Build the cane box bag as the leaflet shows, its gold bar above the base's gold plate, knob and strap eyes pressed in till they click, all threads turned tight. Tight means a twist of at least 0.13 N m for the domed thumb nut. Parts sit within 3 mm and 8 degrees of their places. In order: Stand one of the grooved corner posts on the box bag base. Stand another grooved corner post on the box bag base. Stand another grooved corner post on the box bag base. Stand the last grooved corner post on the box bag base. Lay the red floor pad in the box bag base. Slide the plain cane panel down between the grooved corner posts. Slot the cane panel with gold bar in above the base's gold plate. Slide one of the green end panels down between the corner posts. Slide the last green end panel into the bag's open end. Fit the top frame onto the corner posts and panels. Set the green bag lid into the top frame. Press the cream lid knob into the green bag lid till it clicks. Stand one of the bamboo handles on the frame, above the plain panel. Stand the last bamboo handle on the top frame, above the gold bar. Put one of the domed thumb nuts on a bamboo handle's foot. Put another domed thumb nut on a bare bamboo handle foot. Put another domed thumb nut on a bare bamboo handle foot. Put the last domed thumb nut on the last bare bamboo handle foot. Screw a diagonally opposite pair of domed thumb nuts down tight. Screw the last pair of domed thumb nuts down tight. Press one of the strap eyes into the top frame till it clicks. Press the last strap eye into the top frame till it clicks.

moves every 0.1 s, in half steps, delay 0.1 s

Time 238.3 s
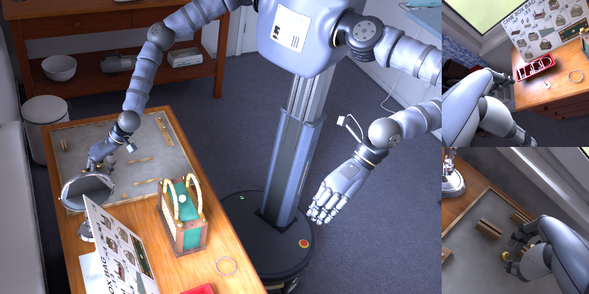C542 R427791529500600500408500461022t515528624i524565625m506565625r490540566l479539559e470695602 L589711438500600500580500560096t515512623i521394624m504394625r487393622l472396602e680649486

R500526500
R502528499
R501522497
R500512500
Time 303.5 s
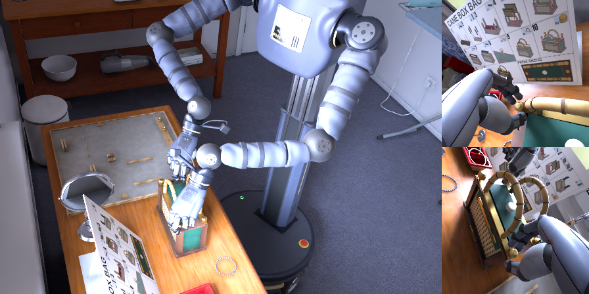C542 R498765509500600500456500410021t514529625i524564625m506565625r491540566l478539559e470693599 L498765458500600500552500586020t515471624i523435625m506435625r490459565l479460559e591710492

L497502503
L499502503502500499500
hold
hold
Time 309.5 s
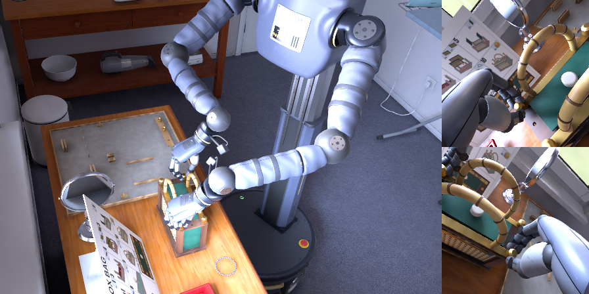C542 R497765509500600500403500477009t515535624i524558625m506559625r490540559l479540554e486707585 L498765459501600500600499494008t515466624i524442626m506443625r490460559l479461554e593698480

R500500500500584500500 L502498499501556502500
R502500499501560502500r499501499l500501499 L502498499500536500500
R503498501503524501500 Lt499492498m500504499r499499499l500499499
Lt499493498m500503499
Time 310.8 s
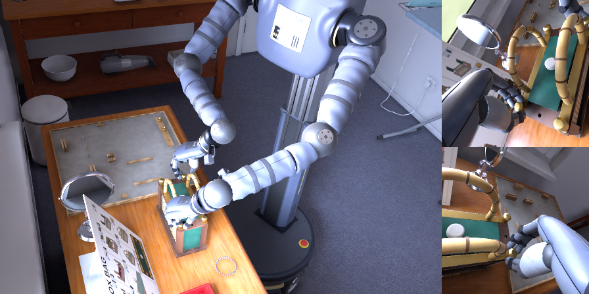C542 R498765509500600500400500504013t515533625i524561625m506561626r490541556l478542551e489707583 L498765459500600500596500472013t515468624i524440626m506440625r490457556l478458551e590698481

R501500502500438500500i500503500m500503500 L501500502500432500500t500502500e546526500
R501500502500446500500m500503500r500500502l500499501 L501502502501430502500i499497500m500497500r500501501l500500501
R500500500499444498500m500501500r500500506l501497503 L501500502501428502500i499497500m500498500r500501502
R500500500499442498500r500499505l501498505e458472533 L498500501500424500500i500498499r500502506l501502505
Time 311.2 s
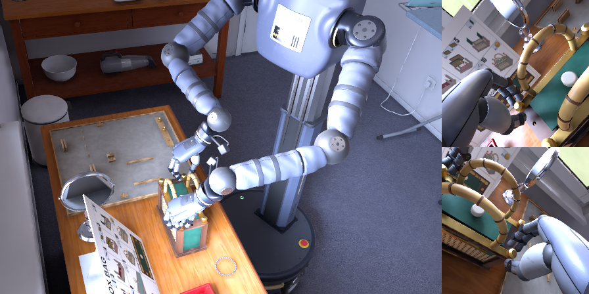C542 R498765509500600500410500457020t515529625i524564625m506565626r490541558l478541552e480703591 L498765459501600500598499521020t515471624i524436626m506436626r490458557l478458552e598703481

R498498501500438500500l500499503 L496500502500420500500i500500499r500501505l500501503
R496500502500426500500i500501500r500500502l500500502 L496500502499410498500l501502504
R498500501499422498500r500500502l500500502e457456538 L498500501499406498500r500500502l501502503
R501498502499448498500r500500502 L501500502498438501500r500500502
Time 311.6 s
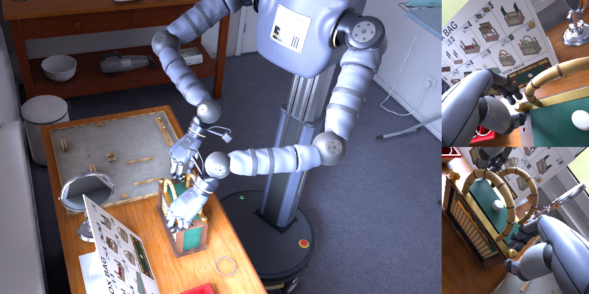C542 R497765509499600500443500418020t515529625i524563625m506565626r490540563l478539556e471695598 L497765459500600501567499575021t515471624i524435625m506436626r490459562l479461556e592709489

Rr500500502l501500502 L503500501497476499500r500500502l500500502
Rr500500502 L504502498r500500502
R503500497l500500502 Lr500500502
Rt500505500i500496500m500495500 Lt500496500i500503500m501505500l500500501
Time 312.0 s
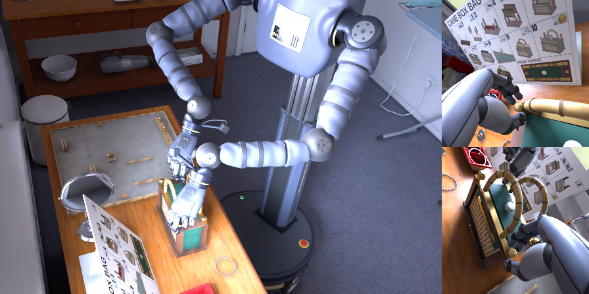C542 R498765509500600500456500410021t515529625i524565625m506565626r490540565l479539558e470694599 L498765459500600500551500586020t515471624i524435625m506436626r490460565l479461559e591709491

R500500500500500500500t500506500i500495500 L499500503502500499500i500504500
R500500500500498500500t500506500i500495500m500494500 Lt500496500i500504500m500506500
Rt500501500i500495500 Lt500496500i500504500m500506500
Ri500495500m500499499 Lt500501500i500504500m500501499
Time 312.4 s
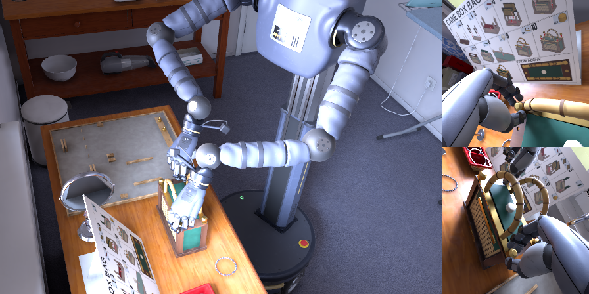C542 R498765509500600500457500410012t515533625i524560625m506560626r490540566l478539559e470693599 L498765459500600500551499586013t515468624i524439625m506440626r490460566l478461560e591709491

Rt500503499i499498500m500498499 Li500505500
R500500500500508500500t501508498i499499499m500496498 L500500500500508500500t500496499i500501500m500504499
R500500500500540500500t501513497i499498499m500494498r500500498l501501498 L501500502500546500500t500491498i499501499m500506499r500500499l501499499
R500500500500572500500t501511497r500500497e537540469 L501500502500582500500t501490497i499503498m499507498r500500497l501500497
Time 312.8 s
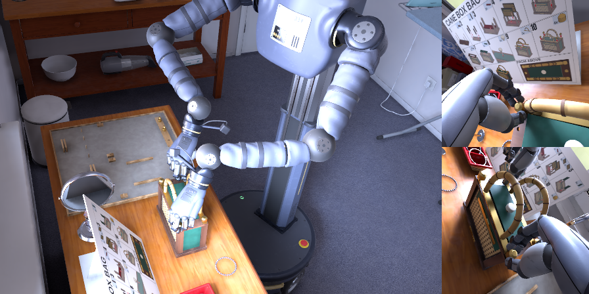C542 R497765509500600500452500412011t515533625i524558625m506560626r490540566l478539559e472696598 L497765459501600500557499582011t515468624i524441626m507441626r490460566l478461560e593709489

R502500499500578500500i499496499r500500497l501500497 L502500499501590502500l501500497
R501500497500568500500t501511496i499495498m499493497r500500497l500500498 L502500499503584501500t500491498i499505499m499508497r500500497l501500497
R500500500500562500500t502512496i499495498r500500497l500500498e540526461 L502500499503578501500t499490497i499506498r500500497l501500497
R500500500500558500500t502513496r500500497l500500498 L500500500501574502500t499489497m500507497
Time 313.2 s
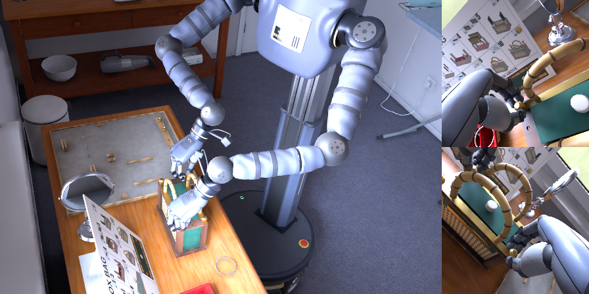C542 R498765509501600500414501449009t514535624i524558625m506560626r490540562l479540556e480703590 L498765459501600500595499531009t516466624i524441626m506443626r490460562l479461556e597702481

R500498500501554502500r500500497l501501498 L502500499500572500500r500500497l500500498e475470487
R500498500501556502500t501509497i499497499m500495498l500501498 L502500499500568500500l500500498
R500500500500574500500r500501498l500501498 L501498497501564502500r500499497l500499498
R500500500500584500500l500501498e560516448 L500498500501554502500
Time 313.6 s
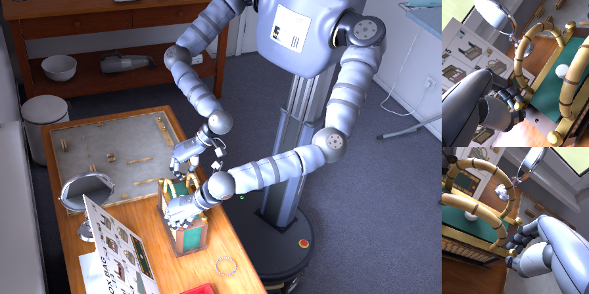C542 R497765509500600500400500492009t515534624i524558625m506559625r490540559l479541553e490708582 L498765459501600500598499480009t516466624i524441625m506443626r490460559l479461553e590697481

R503500501501554502500 L500498500500530500500
Rt500509498r499501499 L500498500500510500500t499491497i499505498r499499499l500499499
R501498502500502500500 Lt498493498i499504499m500505497
Lt498492497i499505498m500506497r499499499
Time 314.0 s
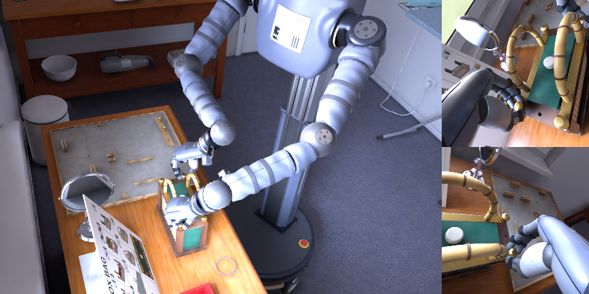C542 R498765509500600500403500524009t515535624i524559625m506559626r490541557l479541552e495709578 L498765459500600500592500461009t516466624i524441625m506443626r490459557l479459552e586696482

Rt500510497i499495498r500502499l500500499 Lt498493498i499504499r500498499l500499500
Rt500511496m500494498 Lm500505498
Rt500510497 L502498499r500499500
Rt499508498i499496499m500495498
L502498499
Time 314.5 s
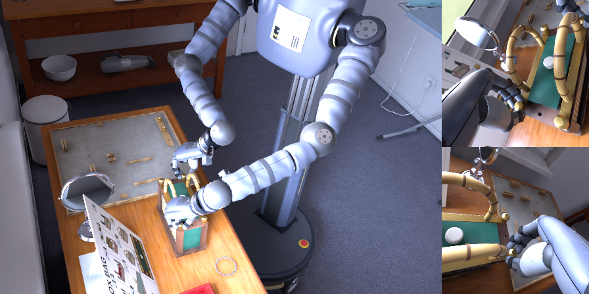C542 R497765509500600500403500524009t515535625i524559625m506559626r490543556l478541551e495709578 L498765459500600500592500461009t515466624i524440625m506443626r490457556l478458551e586696482

Rt499510497i499495499m500494498 Lt499491498i499505499m500507497
Rt500511496i499495498 Lt499491497i499506498
Rt500512496 Lt499490497
Rt500506498i500498499m500497498 Lt499495499i499503499m500504498
R501500502500498500500t500499500i500500501m500500499 Lt500501500i500499500m499500500
R500500500500472500500t500498500i500502500m500502500 L502498499500486500500t500502500i500498500m500498500
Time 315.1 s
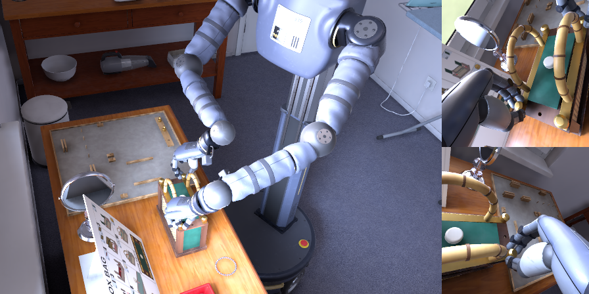C542 R497765509500600500403500524010t515534625i524559625m506560626r490543556l478541551e495709578 L498765459500600500592500461010t515466625i524440626m506442626r490457556l478458551e586696482

R500498500500434500500t500497500i499503500m500503500 L502498499499462498500t500503500i500497500m500497500
R501498502500420500500t500496500i500504500m500504500 L503500503499444498500t500504500i500497500m500496500
R501500502500430500500t500495500i500504500m500505500r500499502l500499501e447476540 L502500504500434500500i499497500m500494500r500501502l500501501e547530504
R501500502500442500500t500497500m500503500r500497504l500499503 L499500503501428502500r500502504l501503503
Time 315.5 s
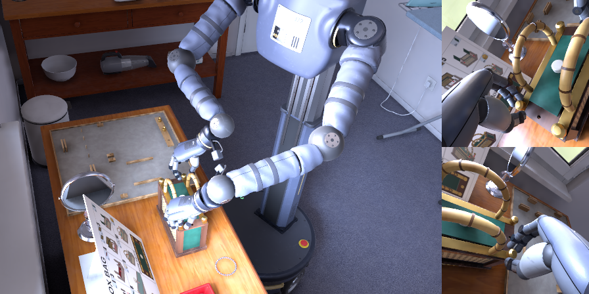C542 R498765509500600500402500479018t515530625i524563626m506564626r490543556l478541551e485706586 L498765459501600500600499491018t515470625i525436626m506438626r490457557l478458551e595700480

R500500500499444498500m500501500r500498506l501497504 L498502501500426500500i499499500r500501504l501502505
R500500500499442498500r500500504l501499505 L500502500500424500500r500500504l500500504
R500500500499440498500m500499500r500500503e460470533 L499500503500422500500i500501500r500500504l500500502
R500500500499430498500r500500502l500500502 L499500503500412500500m500501499r500500502l500500502
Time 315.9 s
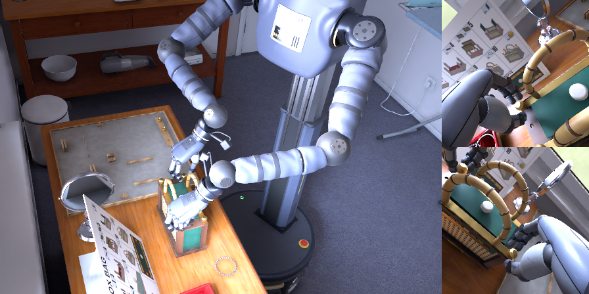C542 R498765509500600500420500439022t515528625i524564625m506566626r490541562l479539556e476700594 L498765459500600501589499545021t515471624i524434626m506435626r490458562l478460556e598706484

R500498500499420498500r500500502l500500502 L496500502500404500500r500500502
R500498500499442498500r500500502 L498500501499430498500r500500502l500500502
R500500500498476501500i500501500r500500502l500500502 L500500500499470498500
Lr500501501
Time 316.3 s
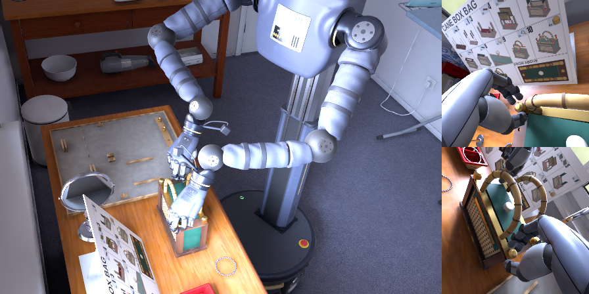C542 R497765509500600500456500410021t515528625i524564625m506565626r490541565l478539558e470694599 L498765459500600501552500585021t515471624i524435626m506436625r490459565l478461559e591710492

Rt500501500 Lr500501501l501500501
hold
R498500501
hold
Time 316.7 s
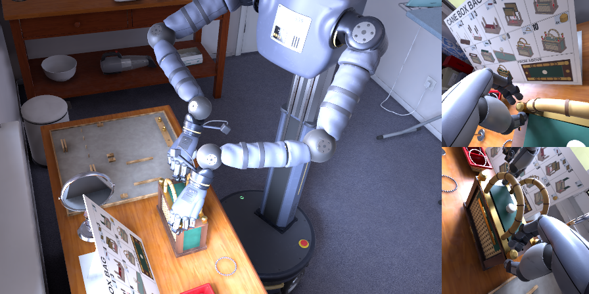C542 R498765509500600500456500410021t515529625i523565625m506565626r490541566l478539559e470695599 L498765459500600501551500586021t515471624i524435626m506436625r490460566l479461560e591710492

L497502503
hold
hold
hold
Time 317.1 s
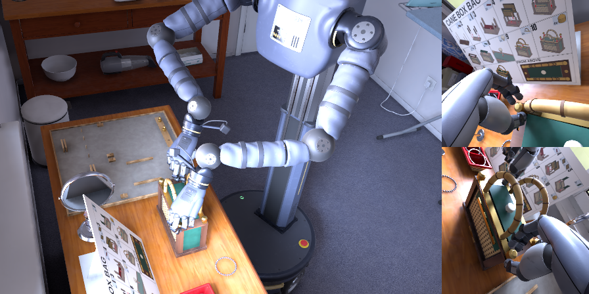C542 R498765509500600500456500410021t515529625i523564625m506565626r490541566l478539559e470695600 L497765459500600501551499586020t515471624i524435626m506436625r490460566l479461560e590710492

hold
R500500500502498499500t500506500i500496501m500494500 Lt500495500i500506500m501504500
R500500500e496492495 L502500499500498500500
Rt500506500i500494500m500494500 Lt500495500i500507499m500505500
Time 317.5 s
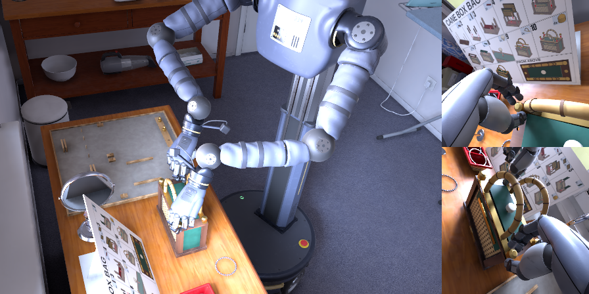C542 R498765509500600500457500410014t515532625i524562626m506561626r490541566l478539559e470694599 L498765459500600501551499586014t515468625i524440626m507439625r490460566l479461560e591710492

Rt500500499i500493499m500499499 Lt499500500i500507499m500505500
Rt500500499i500493499 Li500502499m500505500
R500500500500508500500t500506498i500498499m500496498 L500500500500508500500t500494498i499503499m500501499
R500500500500540500500t501512497i499498498m500494498r500500498l501500498 L501500502500546500500t501488497i499504499m499501499r500500498l500500498
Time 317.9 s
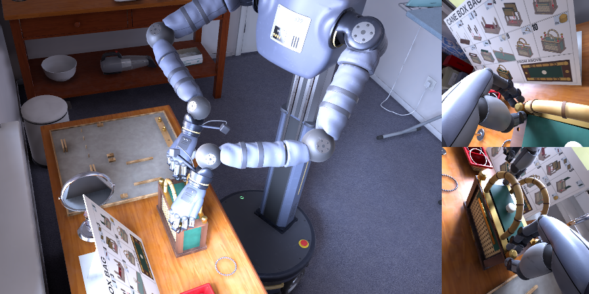C542 R497765509500600500455501411012t515532624i524557626m506560625r490541566l478539559e470694599 L497765459500600501553499585012t515469625i524442626m507442626r490460566l479461560e591710492

R501500502500572500500i499498499m500495499r500500497e538540471 L501500502500584500500t501487496i499505498m499502498r500500497
R502500499500578500500i499496499r500500497l501501497 L502500499500592500500t501490497r500500497l501500497
R501500497501568502500t501511497i499494498m500493497r500500497 L501500497501586502500i498505498m500504498r500500497
R500500500501562502500t501512497i499494498m500492497r500500497l501500498e540526461 L501498497501580502500t499490497i498507498m500505498r500500497l501499498
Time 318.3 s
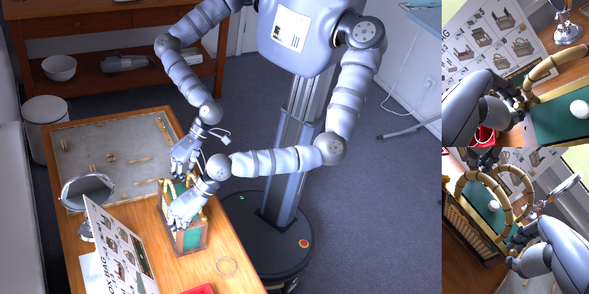C542 R498765509500600500416500445010t515534624i524558625m506560626r490541562l479540556e479702592 L498765459501600500593499538009t517465624i524442625m506441625r490460563l479461557e597705484

R501500502500558500500t501513496r500500497l500500498 L499498498501576502500r500500497l500500498
R501500502500554500500t501512496r500500497l500500498 L501498497501572502500r500500497l500500498e471468484
R501500502501558502500t501509498i499497499m499494498l500500498 L501498497501570502500m500503499l500500498
R500500500501576502500m499493497r500501497l500501498 L499498498500564500500t498490497r500499497l500499498
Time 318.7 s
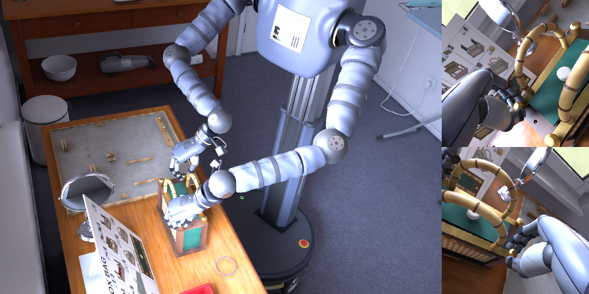C542 R497765509500600500401500486010t516534624i524558625m507560626r490541559l479540554e487707585 L498765459501600500599499484008t517465624i524442626m506442625r490460559l479460554e592699480

R500500500502580499500i499496498l500501498e559516449 L499498498500552500500
R503500501502548499500t500510497 L499498498501528502500
R503500501500516500500t500511496i498495498r499501499l500501499 L499498498501510502500r499499499l500499498
Rt500512496m500493497
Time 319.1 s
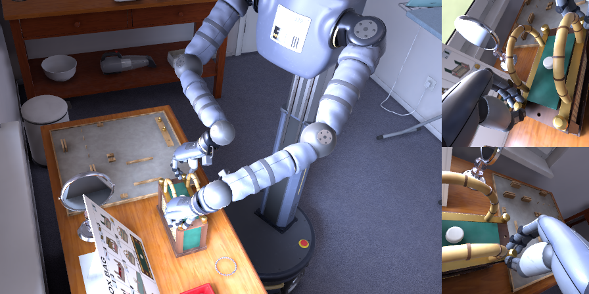C542 R498765508500600500403500525010t516535625i524558625m506560626r490542557l478541552e495709578 L498765459500600501592500461008t517465624i524442626m506442625r490459557l479459552e586696482

Ri498494498m500492497r500501499
R500500500500500500500 Lt497491497r500499499
hold
hold
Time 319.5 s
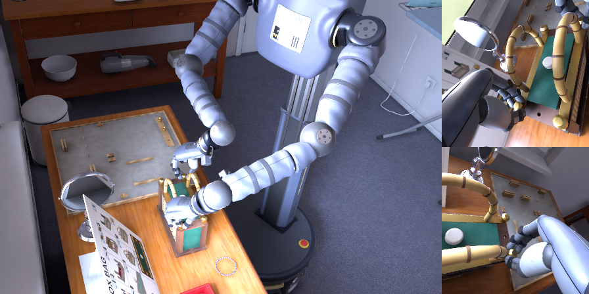C542 R498765508500600500403500526010t516535625i524558625m506560626r490543556l478542551e496709577 L498765459500600501592500461008t516465624i524442626m506441625r490458556l478459551e586696482

hold
R500500500500500500500
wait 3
R501500502500498500500t500510497i499495499m500493497 Lt498492498i499506498
R501500502500490500500t500504499i500498500m500497499 L499498498499494498500t499497499i499503499m500502499
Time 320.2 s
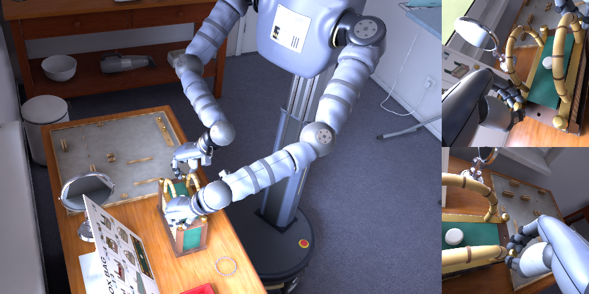C542 R498765508500600500403500525010t516535625i524559625m507560626r490543556l478542551e496709578 L498765459500600500592500461008t516465624i524442626m506441625r490457556l478459551e586696482

R501500502500454500500t500499500i500501500m500501500 L499498498499476498500t500501500i500499500m500499500
R501500502500422500500t500498500i500502500m500502500 L500498500500456500500t500502500i500498500m500498500
R499500503500422500500t499497500i500503500m500503500e441478545 L500500500500440500500t500503500i500497500m500497500
R501498502500438500500t499497500i500504500m500504500 L500500500500432500500t500504500i500496500m500496500e544520496
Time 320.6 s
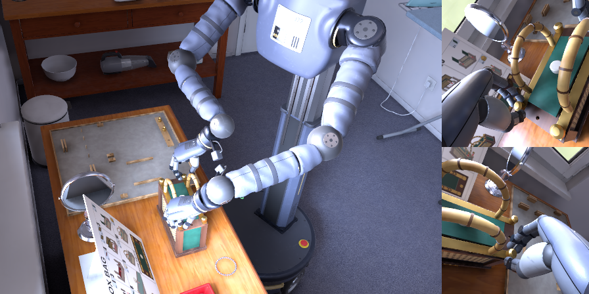C542 R498765509500600500402500481015t516532625i524561626m507562626r490543556l478542551e486707585 L498765459501600500599499489014t515468624i525439626m506439625r490457556l478459551e593699480

R500500500500446500500t499497500m500504500r500500503l500499501 L501500502500430500500m500497500
R500500500499444498500r500499504l501498505 L501500502500426500500t500501500i500497500r500500501l500500501
R500498500499442498500r500497504l500499504 L499500503500424500500t500501500r500500503l500501503
R498498501500438500500r500498505l500499502e458468535 L497500503498420501500r500501503l501503504
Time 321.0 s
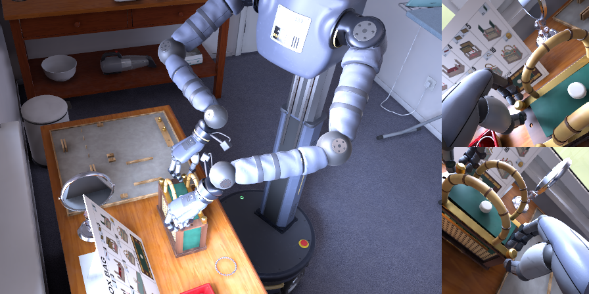C542 R498765509500600501419500442021t516529625i524564626m507566626r490541560l478540555e478702593 L498765459500600501591499542020t515470624i524435626m506436625r490458557l478459552e598704482

R498500501499426498500m500499500r500500504l500500502 L498500501497408499500i499500499m501499500r500502507l501502505
R498500501499422498500i500501500r500500504e457456536 L498500501499408498500l500501503
R500500500497450499500 L498500501500442500500r500500504l500500502
Rr500500502l500500502 Lr500500502l500500502
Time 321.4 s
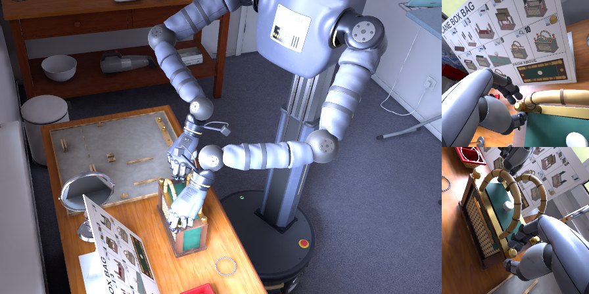C542 R497765509500600500456500410021t516529625i524565626m507565626r490540565l478540557e470694599 L497765459499600500553500585021t515471624i523435625m506435625r490460564l478461557e591709490

L504502498499496498500r500500502
Ll501500502
Rl501500501
hold
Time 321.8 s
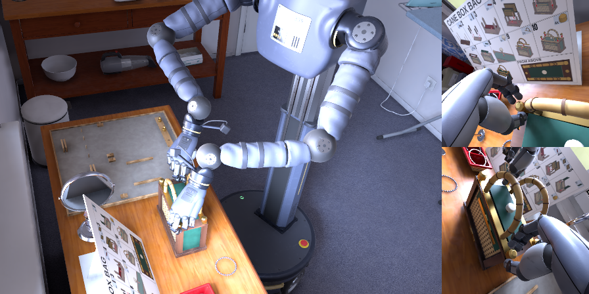C542 R498765509500600500456500410021t516529625i524564626m507565626r490540566l478540559e470694599 L498765459500600500551500586021t515471624i523435625m507435625r490460566l479461559e591709491

Rt499502500i500499500m500498500 Lm500501500
R500500500t499506500i500495500m500494500l500499501 Lt500496500i500504500m500505500
Rt500506500i500495500m500494500
Rt500506500i500494500m500494500 Lt500496500i500504500m500505500
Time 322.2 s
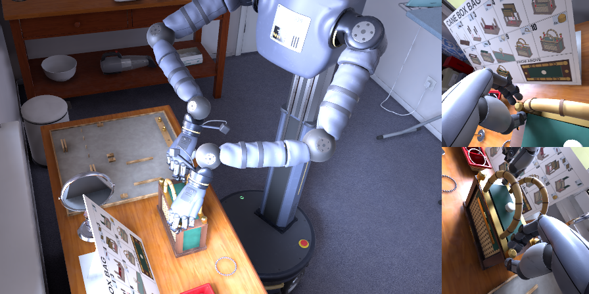C542 R497765509500600500456500410013t515532625i524561626m507560626r490540566l479539560e470694599 L498765459500600500551500586015t515468624i523438625m507439625r490459566l479461559e591709491

Rt500501499i500494500m500498499 Lt500496500i500504500m500505500
Rt500504499i500498500m500497499 Lt500501500i500504500m500503500
Rt501509498i499498499m499495498r500500499l500500499 Lt500498499i500500499m500501499
R501500502502524499500t501513496i499496498m499493497r500500497l501500497 L501500502500530500500t500493498i500501499m500503498r500500499l500500499
R501500502502562499500m500494497e531534471 L501502502502572499500t501488497i499503499m499504498r500500497l500500497
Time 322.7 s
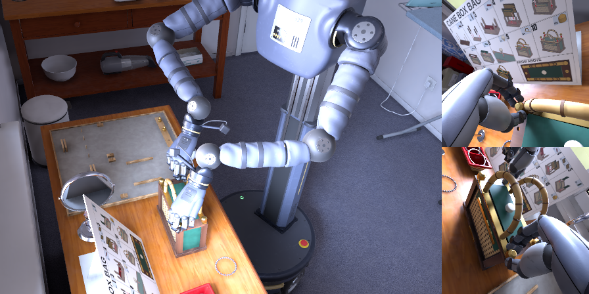C542 R497765509500600500454500411010t515533625i524559626m506559626r490540565l479539559e471696599 L497765459500600500554500584012t515468624i524440625m507441625r490459566l479461559e592709489

R502500499501578502500t501511497i499495498r500500497l501501497 L502500499502590499500t501491497l501500497
R501498497499572503500t502511497i498494498r500500497l501500497 L502500499501586502500m500506498r500500497
R501498497500564500500t503513496m499493497l500500498e540526461 L502500499501580502500t500491497i499505498r500500497l501499498
R500500500500558500500r500500497l500500498 L500500500503574501500l500499498
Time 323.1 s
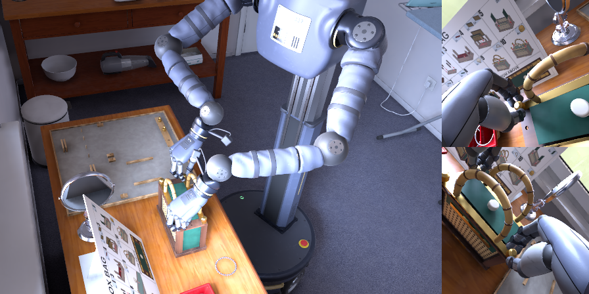C542 R498765509500600500416500446009t513535625i524558626m507559626r491540561l480539555e480703591 L498765459501600500593499536010t516465624i523440625m506441625r490460562l479461556e598703481

R500498500501554502500i499494498l500500498 L500500500502570499500r500500497l500500498e480466483
R500498500501552502500r499501497l500501498 L502498499500570500500l500500498
R499500498500564500500t502509497i499495498m500496498l500501498 L502498499501566502500r500499497l500499498
R499498498500584500500e560516448 L500498500501560502500
